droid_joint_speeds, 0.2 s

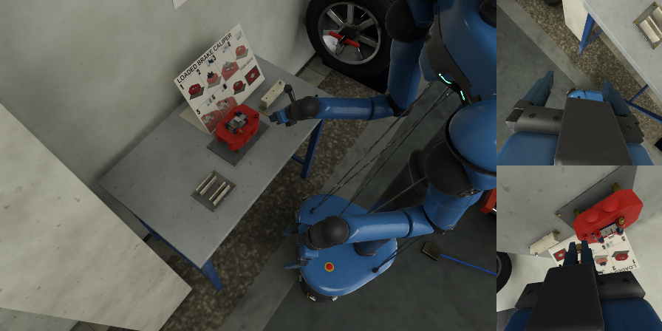R joints -6 -23 122 -28 -72 -115, 398 -284 180, 48 -40 -78, 79 58 19, 11. L joints 11 -27 133 5 -77 -11, 369 250 203, 48 0 -88, 0 -100 0, 94. Torso joints 845. Base. Camera 471 532 1274, 2 -48 -88, -100 -1 -2

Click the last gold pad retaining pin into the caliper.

[-0.77, -0.10, -0.25, -0.85, 0.17, 0.55, 1.00, 0.01, 0.00, 0.00, 0.00, 0.00, -0.01, 0.00, 0.000, 0.000, 0.000, 0.00]
